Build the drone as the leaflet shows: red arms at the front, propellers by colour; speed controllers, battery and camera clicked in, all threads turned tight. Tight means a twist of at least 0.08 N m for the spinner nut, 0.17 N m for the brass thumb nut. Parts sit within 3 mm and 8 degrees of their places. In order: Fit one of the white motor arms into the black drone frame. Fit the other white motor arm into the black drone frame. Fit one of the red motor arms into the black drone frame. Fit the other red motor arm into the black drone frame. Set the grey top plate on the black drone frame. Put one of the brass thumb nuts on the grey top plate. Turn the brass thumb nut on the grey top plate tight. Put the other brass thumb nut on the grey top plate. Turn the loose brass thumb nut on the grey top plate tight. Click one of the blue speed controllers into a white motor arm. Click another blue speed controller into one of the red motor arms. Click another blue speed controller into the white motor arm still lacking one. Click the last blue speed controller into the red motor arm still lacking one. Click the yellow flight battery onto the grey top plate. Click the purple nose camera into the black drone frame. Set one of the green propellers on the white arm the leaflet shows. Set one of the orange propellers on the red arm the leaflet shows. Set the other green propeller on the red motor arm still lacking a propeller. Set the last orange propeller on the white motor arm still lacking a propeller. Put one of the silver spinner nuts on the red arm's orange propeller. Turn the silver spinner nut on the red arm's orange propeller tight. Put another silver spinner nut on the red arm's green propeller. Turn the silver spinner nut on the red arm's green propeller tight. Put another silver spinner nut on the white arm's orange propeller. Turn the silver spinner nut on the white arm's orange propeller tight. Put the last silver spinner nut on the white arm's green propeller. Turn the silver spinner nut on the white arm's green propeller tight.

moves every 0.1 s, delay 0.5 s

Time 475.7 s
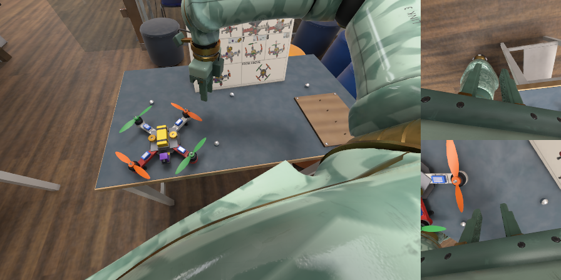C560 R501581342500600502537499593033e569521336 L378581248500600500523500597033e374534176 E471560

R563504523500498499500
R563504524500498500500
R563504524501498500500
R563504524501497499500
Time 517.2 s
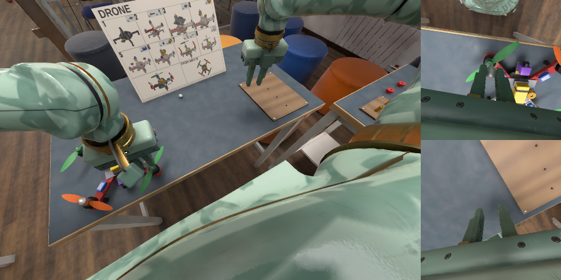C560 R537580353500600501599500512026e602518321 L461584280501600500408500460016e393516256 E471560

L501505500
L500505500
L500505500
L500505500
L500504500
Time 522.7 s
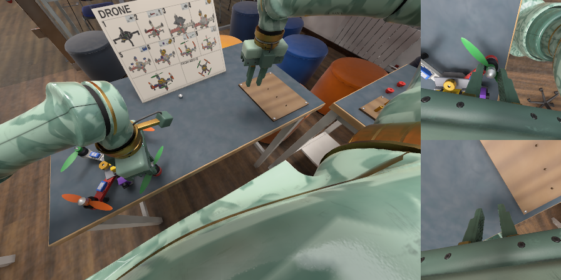C560 R537580353500600501599500512026e602518321 L461590281500600500547500412026e395552257 E471560

L500499500500439500500e498479500
L500499499500439500500
L501499499499439499500
L500499500500438499500
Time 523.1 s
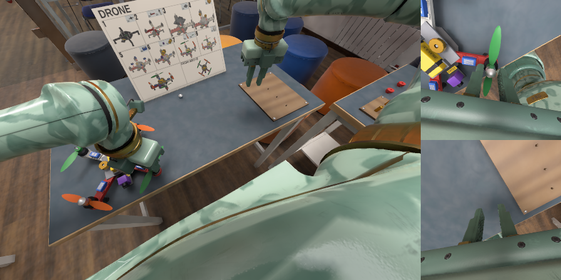C560 R537580353500600501599500512026e602518321 L461590281500600500598500481026e393542257 E471560

L500500500500439500500
L500500499499439500500e503480500
L500499499499439500500
L500499499500438500500
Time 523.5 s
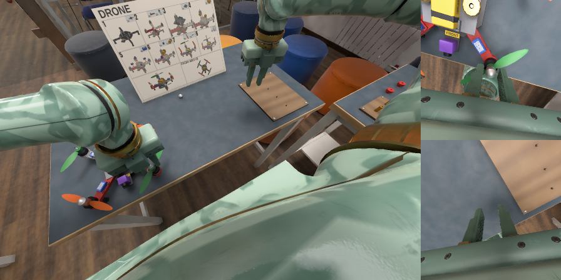C560 R537580353500600501599500512026e602518321 L461590281500600500576500565026e392533258 E471560

L501499499500439500500
L500499500500439500500
L500499500500438500500e507480499
L500500500500439500500
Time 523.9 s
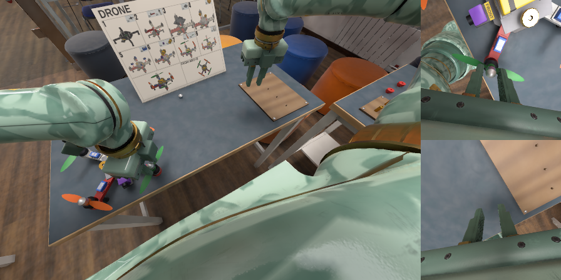C560 R537580353500600501599500512026e602518321 L461590281501600500497500600026e393523257 E471560

L500500499499439499500
L500499499500438499500
L500499499500441500500
L500499499500455500500
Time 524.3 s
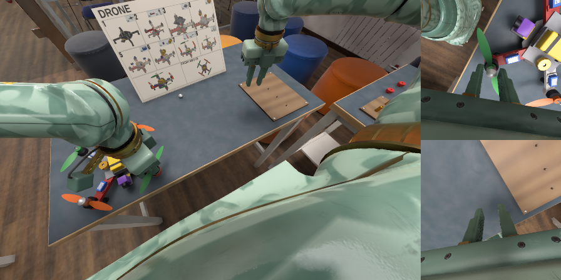C560 R537580353500600501599500512026e602518321 L461590281500600500420500560026e396513257 E471560

L501500500500473500486
L500500500500495500500
L500499500500515500500
L500500500500537500500
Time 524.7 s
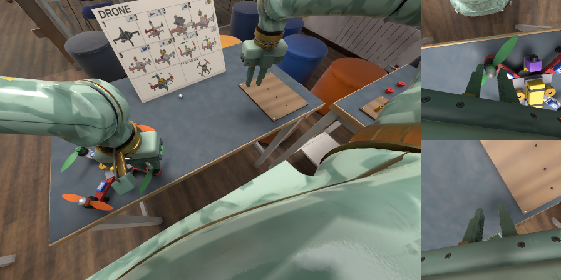C560 R537580353500600501599500512026e602518321 L461590281501600500403501475026e400504257 E471560

L500500500500553500494
L500500500500560500500
L500500500500561500500
L500500500500561500500e490526502
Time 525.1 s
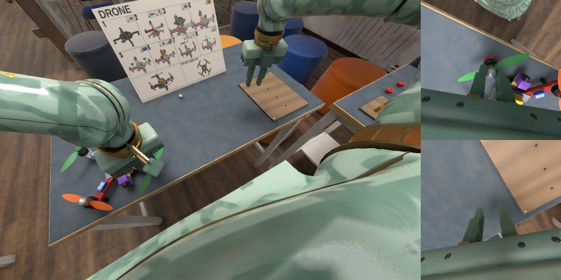C560 R537580353500600501599500512026e602518321 L461590281500600500422500437017e403499256 E471560

L501500500500558500500
L501500500500545500500
L501500499500530500500
L501500499500522500500
